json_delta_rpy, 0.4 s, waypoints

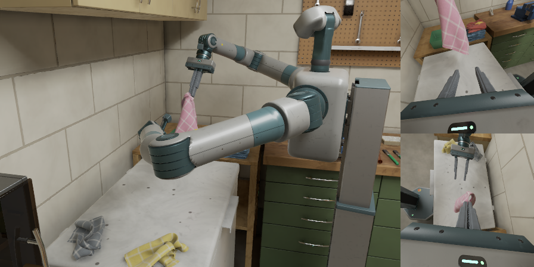R 597 -94 382, 9 49 -87, 100 -2 9, 2. L 562 113 173, 3 -82 -57, -100 -3 0, 49. Base. Camera -34 1243 665, 38 -87 -30, -91 -40 1

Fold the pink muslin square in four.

{"right": {"position": {"x": -0.4, "y": -1.0, "z": 0.1}}, "left": {"position": {"x": -0.1, "y": -0.3, "z": 0.0}, "rotation": {"roll": 0.1, "pitch": 0.0, "yaw": 0.0}}, "base": {"forward": 0.1, "left": -0.1, "turn_left": 0.0}}
